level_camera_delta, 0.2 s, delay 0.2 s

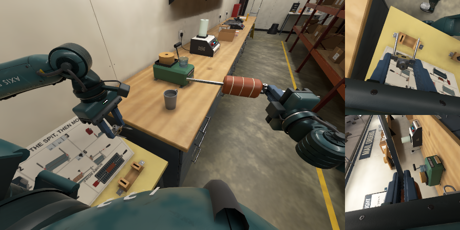R 312 221 339, 8 1 100, 0 100 -1, 8. L -181 307 256, 13 99 -5, -31 -1 -95, 43. Base. Head 18 44. Camera 594, 0 69 72, 100 0 0

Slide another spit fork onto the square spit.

R499499500501500501492 L499500500500500500491 B481503578 E500500
